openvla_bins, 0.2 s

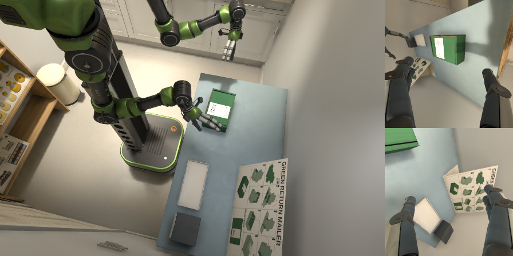R 73 1 1080, 68 61 40, 54 -5 -84, 126, tips 0 -75 146, 12 74 147, -12 74 146. L 193 -369 1244, -18 91 36, 35 -28 89, 126, tips 0 76 145, 12 -74 147, -12 -74 146. Base. Camera 2105, 1 -41 -91

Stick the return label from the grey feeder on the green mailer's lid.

128 128 128 128 128 128 254 128 128 128 128 128 128 128 128 128 128 128 128 128 128 128 255 128 128 128 128 128 128 128 128 128 128 128 128
